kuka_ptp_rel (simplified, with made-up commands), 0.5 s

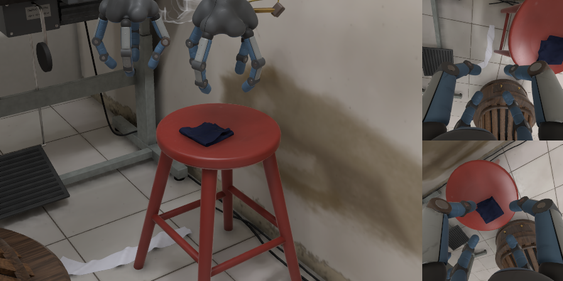R joints 24 66 -99 82 66 -75 -135, 697 -17 601, 2 5 -100, -95 -30 -4, 99, tips 0 -59 179, 60 0 179, 0 59 179, -60 0 178. L joints -63 53 101 103 -51 -89 100, 599 212 583, 0 0 -100, 81 -58 0, 73, tips 0 46 179, 46 0 179, 0 -46 179, -46 0 179. Torso joints 201. Camera -5 -967 1078, 51 72 -47, 82 -57 1

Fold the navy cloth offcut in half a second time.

R: PTP_REL {A1 0.46, A2 0.10, A3 0.00, A4 0.41, A5 0.03, A6 -0.17, A7 -0.10}
R: GRIP(99.9)
L: GRIP(73.1)
